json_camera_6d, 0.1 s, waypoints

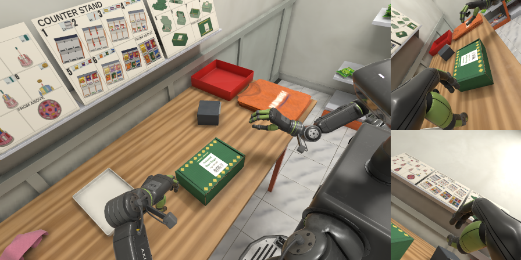R 244 -29 940, -83 12 54, -44 -73 -52, 18, tips 15 31 125, 24 63 125, 6 63 125, -10 40 66, -21 39 60. L -83 214 707, 12 59 80, -37 78 -51, 50, tips 15 -14 124, 24 -79 125, 6 -79 125, -10 -40 66, -21 -39 60. Base. Camera 816, -6 -72 -70
{"right": {"position": [0.244, -0.029, 0.940], "rotation": [-0.334, 0.677, -0.656, -0.444, -0.727, -0.524], "gripper": 0.018, "thumb": [0.015, 0.031, 0.125], "index": [0.024, 0.063, 0.125], "middle": [0.006, 0.063, 0.125], "ring": [-0.010, 0.040, 0.066], "little": [-0.021, 0.039, 0.060]}, "left": {"position": [-0.083, 0.214, 0.707], "rotation": [0.923, 0.232, -0.306, -0.365, 0.776, -0.514], "gripper": 0.050, "thumb": [0.015, -0.014, 0.124], "index": [0.024, -0.079, 0.125], "middle": [0.006, -0.079, 0.125], "ring": [-0.010, -0.040, 0.066], "little": [-0.021, -0.039, 0.060]}, "base": [0.000, 0.000, 0.000]}

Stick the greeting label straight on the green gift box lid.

{"done": true}
